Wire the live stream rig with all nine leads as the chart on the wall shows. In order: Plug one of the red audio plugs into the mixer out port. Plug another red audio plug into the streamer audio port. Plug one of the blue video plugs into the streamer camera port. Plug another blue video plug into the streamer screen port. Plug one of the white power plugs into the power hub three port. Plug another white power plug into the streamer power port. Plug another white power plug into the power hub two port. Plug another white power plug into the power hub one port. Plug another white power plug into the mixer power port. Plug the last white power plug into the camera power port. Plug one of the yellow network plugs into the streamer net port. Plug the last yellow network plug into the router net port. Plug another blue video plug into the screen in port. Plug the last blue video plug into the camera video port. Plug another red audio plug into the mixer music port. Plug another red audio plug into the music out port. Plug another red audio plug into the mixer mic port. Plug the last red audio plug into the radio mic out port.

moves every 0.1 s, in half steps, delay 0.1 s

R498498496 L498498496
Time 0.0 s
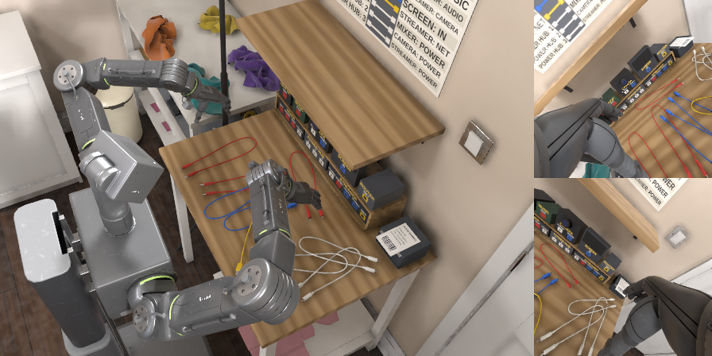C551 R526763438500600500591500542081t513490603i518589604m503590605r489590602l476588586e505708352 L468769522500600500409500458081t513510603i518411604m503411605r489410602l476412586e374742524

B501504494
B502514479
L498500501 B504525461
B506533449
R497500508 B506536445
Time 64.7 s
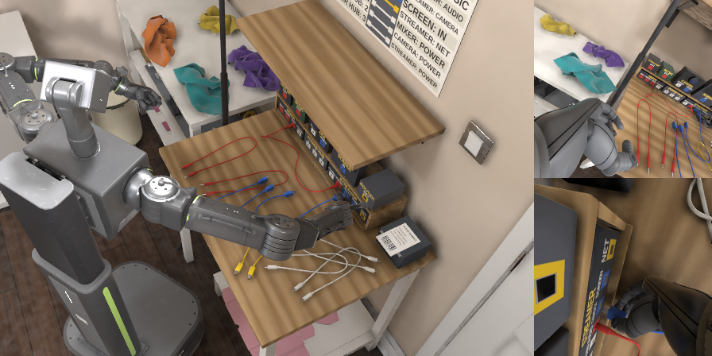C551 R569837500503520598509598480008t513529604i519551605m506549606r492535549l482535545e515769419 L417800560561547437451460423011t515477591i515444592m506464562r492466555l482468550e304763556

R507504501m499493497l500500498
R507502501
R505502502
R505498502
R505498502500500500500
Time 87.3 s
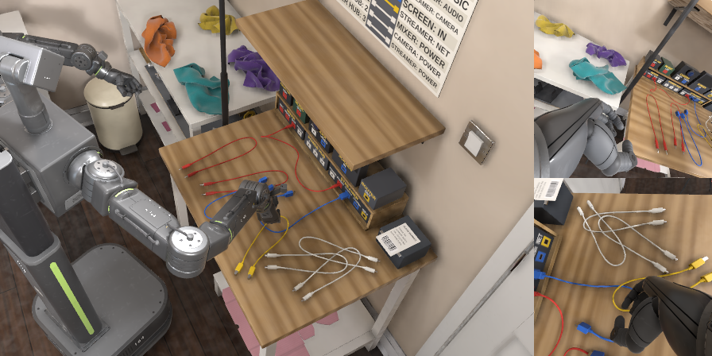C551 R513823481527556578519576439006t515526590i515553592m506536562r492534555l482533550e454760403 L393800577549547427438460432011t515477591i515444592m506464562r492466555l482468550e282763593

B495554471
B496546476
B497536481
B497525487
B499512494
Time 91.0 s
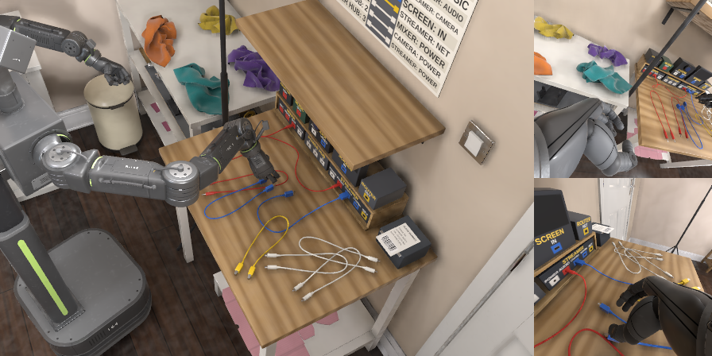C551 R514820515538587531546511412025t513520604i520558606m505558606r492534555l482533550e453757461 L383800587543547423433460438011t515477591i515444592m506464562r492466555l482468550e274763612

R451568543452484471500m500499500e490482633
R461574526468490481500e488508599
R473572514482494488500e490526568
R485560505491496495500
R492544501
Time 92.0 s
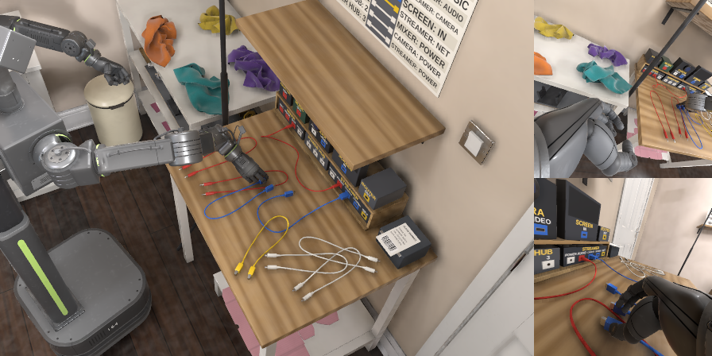C551 R506838522550586511553479418024t513521605i520557606m505557605r492534555l482533550e451760481 L383800587543547423433460438011t515477591i515444592m506464562r492466555l482468550e274763612

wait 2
R499506498
R500516496
R500524496
R500530496499500498500
R499526498
R499520498
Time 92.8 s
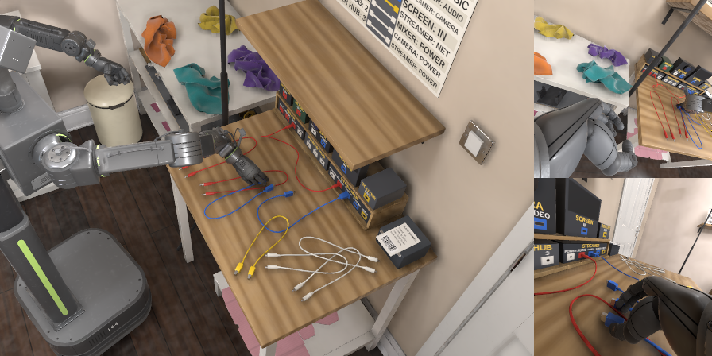C551 R507842522551586511553479418024t513521605i520557606m505557605r492534555l482533550e451763482 L383800587543547423433460438011t515477591i515444592m506464562r492466555l482468550e274763612

R499512498
hold
hold
hold
Rt499502500i500497500m500497500
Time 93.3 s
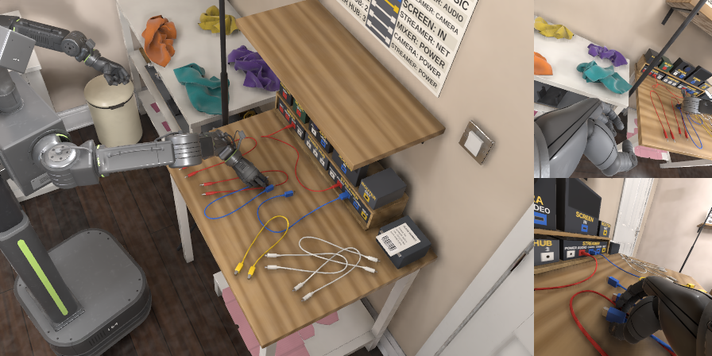C551 R507843522551585511553479418023t513522604i520557606m505557605r492534555l482533550e450764483 L383800587543547423433460438011t515477591i515444592m506464562r492466555l482468550e274763612

Rt499504500i500494500m500495500
Rm500495500
Rt499504500i500494500m500495500
Rt499504500i500494500m500495500
Ri500494500m500495500
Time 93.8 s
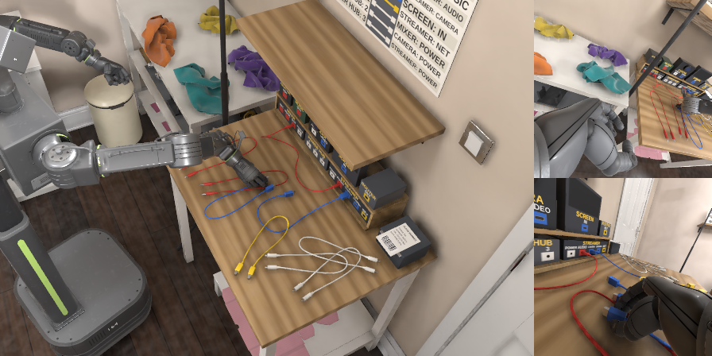C551 R507844522551585511553479418012t514526604i520550606m505551605r492534555l482533550e450764483 L383800587543547423433460438011t515477591i515444592m506464562r492466555l482468550e274763612

Rt499499500i500499499m500495500
Rt499501500i500497499m500499500
Rt499506498i499495498m500498498r500500499l500500499
Rt500509498i499494499m500497498r500500497l500500498
hold
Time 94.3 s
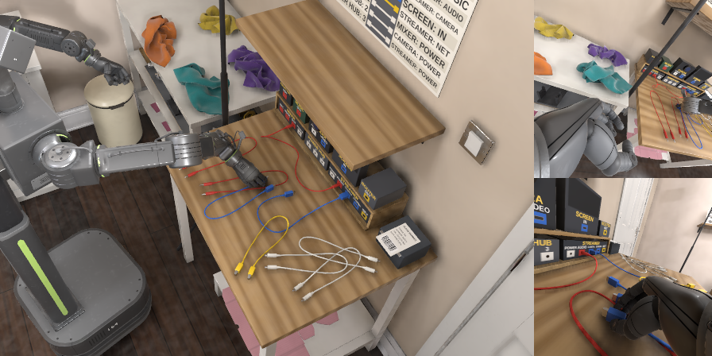C551 R507844522551585511553479418009t514526605i520548606m505548605r492534555l482533550e450764483 L383800587543547423433460438011t515477591i515444592m506464562r492466555l482468550e274763612

Rl500500498
Ri499494498r500500498l500500498
Rr500500498
hold
Rr500500498l501501498
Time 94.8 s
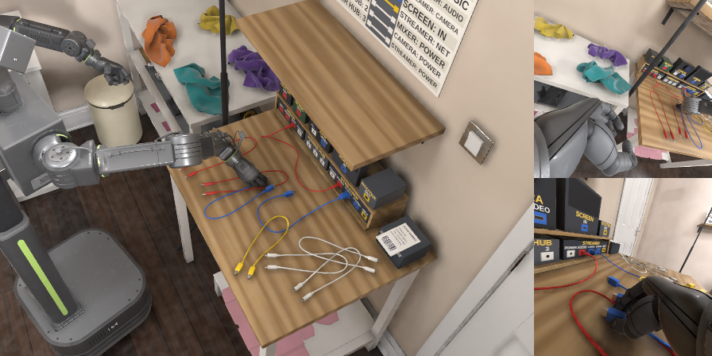C551 R507844522551585511553479418008t514527605i521548606m506548605r492534551l482533547e450764483 L383800587543547423433460438011t515477591i515444592m506464562r492466555l482468550e274763612

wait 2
R499498498r499501499l500500499
R499492498
R499478498
R499462498t500506498i499496499m499498499r500501500
R499438498
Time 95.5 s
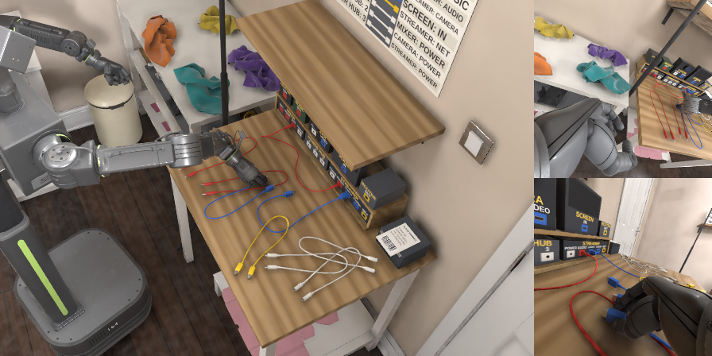C551 R507842522551585511553479418008t513527605i520547606m506548605r491534549l482534544e451763482 L383800587543547423433460438011t515477591i515444592m506464562r492466555l482468550e274763612

R499422498l500500501e502448480
R499424498m500498499r500500501e499442487
R499438498e497450493
R499460498t501507498e497470499
Re498486501
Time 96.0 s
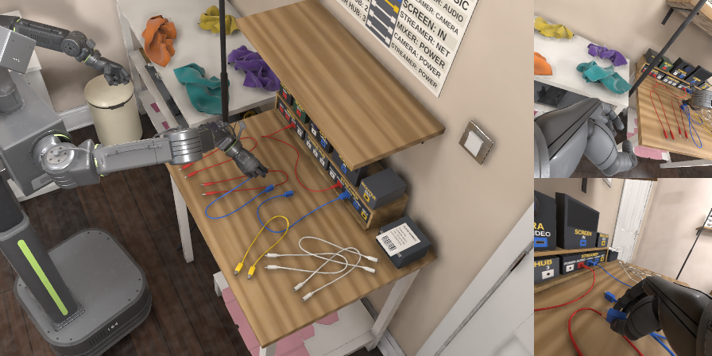C551 R507829522551585511553479418009t513526604i520547606m505548605r492535550l482534545e451753479 L383800587543547423433460438011t515477591i515444592m506464562r492466555l482468550e274763612

R499490498
hold
hold
hold
B500497501
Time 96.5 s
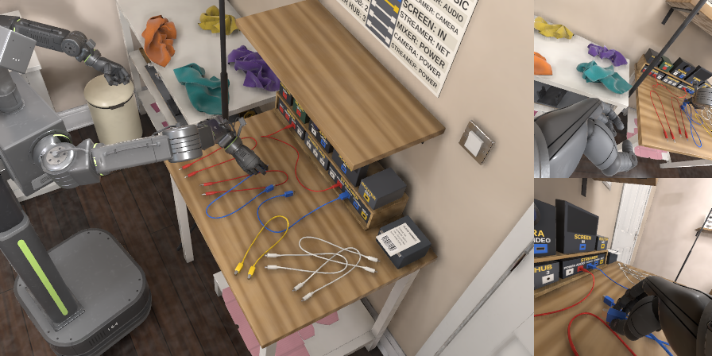C551 R507828522551585511553479418009t513527604i520547606m505548605r492535550l482534545e451752479 L383800587543547423433460438011t515477591i515444592m506464562r492466555l482468550e274763612

B500490505
B501479510
Rt502507498 B502468515
B503457519
B503449523
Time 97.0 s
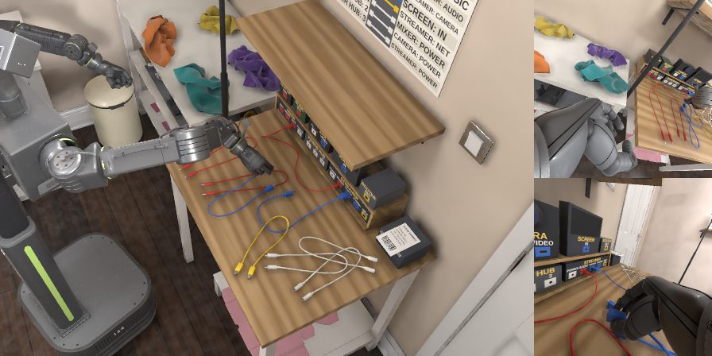C551 R515828521551585513556478420009t513527604i520547606m505548605r492535550l482534545e461753475 L388800581546547425435460435011t515477591i515444592m506464562r492466555l482468550e278763601

B504442526
B504437529
B504433530
B505432531
B505433530
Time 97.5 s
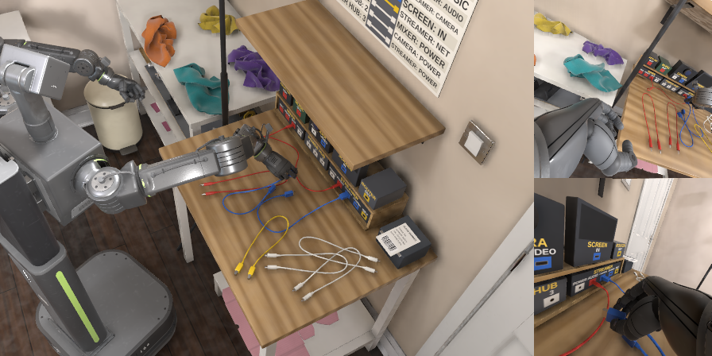C551 R536828518549585518565479427009t514527604i520547606m505548605r492535550l482534545e487752467 L404800564554547430443460429011t515477591i515444592m506464562r492466555l482468550e292763572

B504436529
B504441527
B504448524
B503457520
B502466516
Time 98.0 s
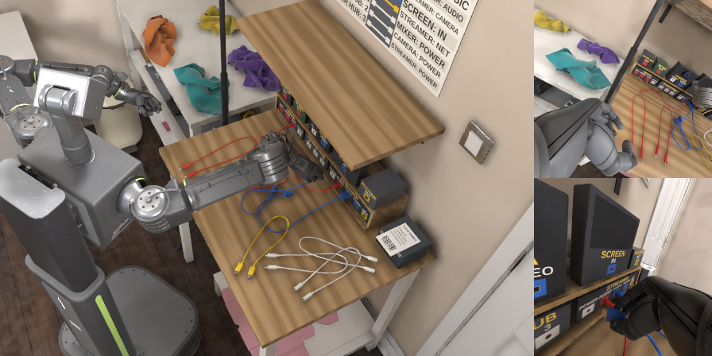C551 R555828517547585523571479433009t514527604i520547606m505548605r492535550l482534545e511752463 L420800551560547436450460423011t515477591i515444592m506464562r492466555l482468550e307763549

B501476511
B500488505
hold
hold
hold
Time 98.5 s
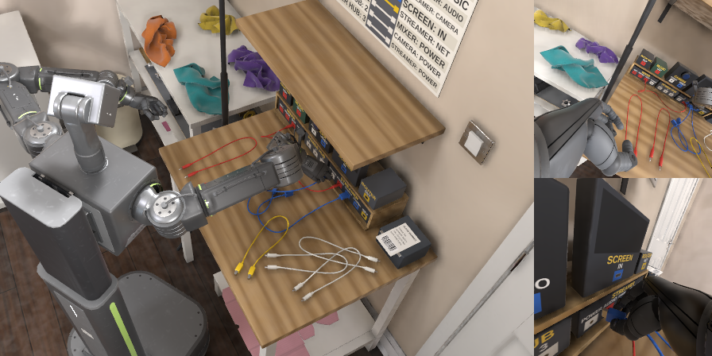C551 R559828518547585524573479435009t514527604i520547606m505548605r492535550l482534545e516752462 L422800549562547437451460423011t515477591i515444592m506464562r492466555l482468550e310763544

hold
hold
hold
hold
hold
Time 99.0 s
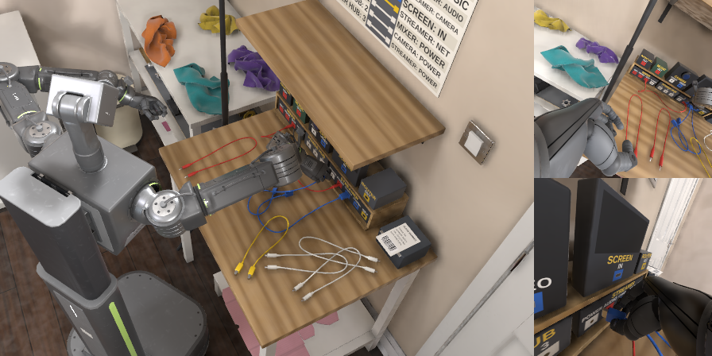C551 R559828518546585524573479435009t514527604i520547606m505548605r492535550l482534545e516752462 L423800549561547437451460423011t515477591i515444592m506464562r492466555l482468550e310763544

R499498494503502503500
R502498488508502508500
R505498481513504516500
R508496473519506524500
R511496465526510530500
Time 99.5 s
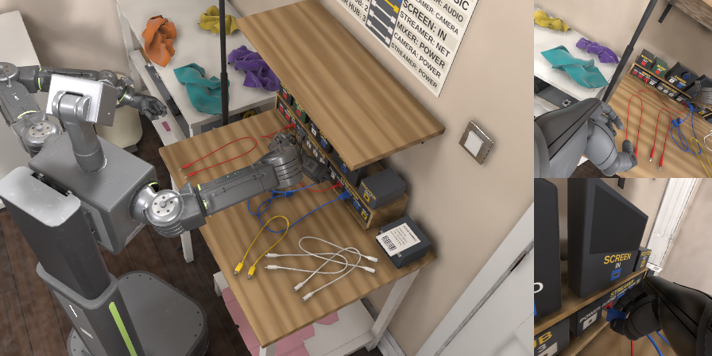C551 R559828516541587528572487432009t514527604i520547606m505548605r492535550l482534545e518752458 L423800549561547437451460423011t515477591i515444592m506464562r492466555l482468550e310763544

R509496461530510535500
R510498458532510534500e526510410
R510496458533510536500e523514407
R510496458533512536500e518520407
R510496458533512536500e514526407
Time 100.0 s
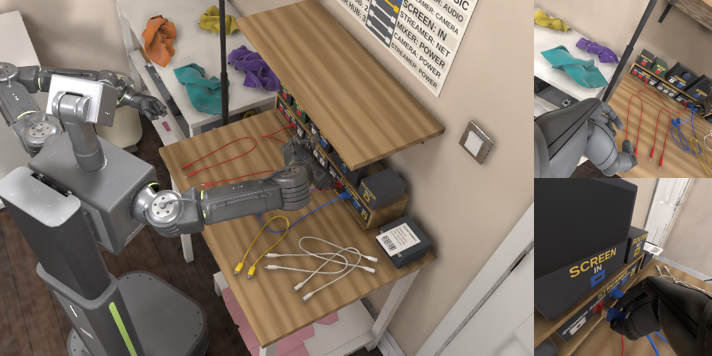C551 R561827509523587544567518428009t514527604i520547606m505548605r492535550l482534545e523753440 L423800549561547437451460423011t515477591i515444592m506464562r492466555l482468550e310763544

R510498457534512533500t502507498i499495498
R510498457536512532500
R510498457536512532500
R508500457536512532500
R508500459536512532500
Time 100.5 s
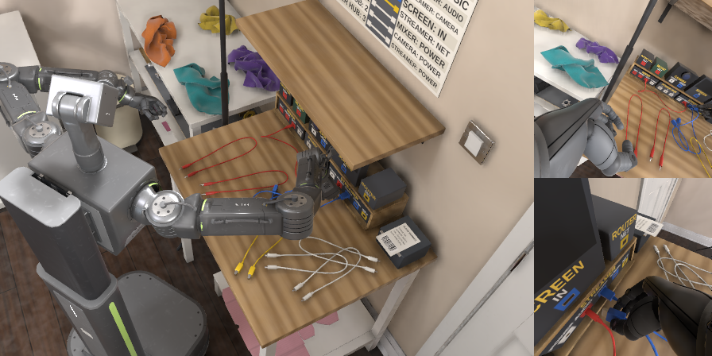C551 R562827502509578562553549431009t514527604i520547606m505548605r492535550l482534545e524757423 L423800549561547437451460423011t515477591i515444592m506464562r492466555l482468550e310763544

R508500459538512532500
R508500459537514530500
R508500457539514529500
R508500457539514529500
R506500458539514529500
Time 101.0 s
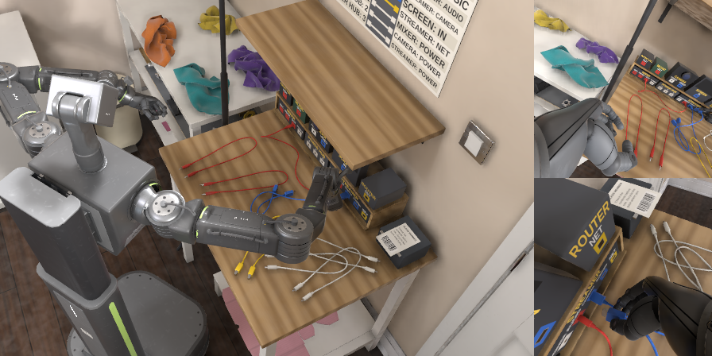C551 R564827494500561579534574442009t514527604i520547606m505548605r492535550l482534545e522761410 L423800549561547437451460423011t515477591i515444592m506464562r492466555l482468550e310763544

R506500458539514529500
R506502458539514529500
R507500460540514526500
R507502460540514526500
R510506467536512523500
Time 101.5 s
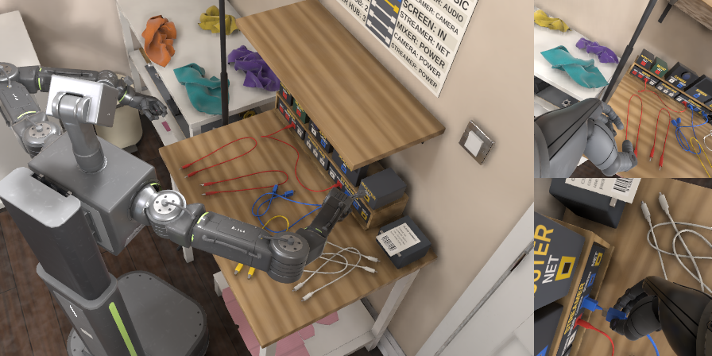C551 R565827487499539592513591462009t514527604i520547606m505548605r492535550l482534545e518763400 L423800549561547437451460423011t515477591i515444592m506464562r492466555l482468550e310763544

R515512474532512519500
R526522489523508514500
R536532502515506509500
R541540515
R541542519t502508498
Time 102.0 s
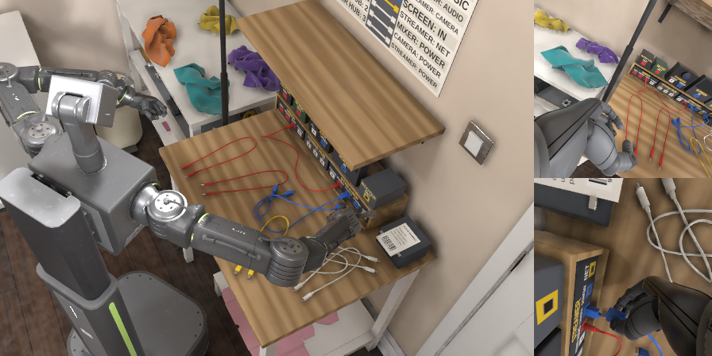C551 R570831486501524597502597476009t514527604i520547606m505548605r492535550l482534545e519765402 L423800549561547437451460422011t515477591i515444592m506464562r492466555l482468550e310763544

R536536517m500497499r500501499l500500499
R525526513t502509498i498495498
R514516507
Rt501506498i499496498m500498499
hold
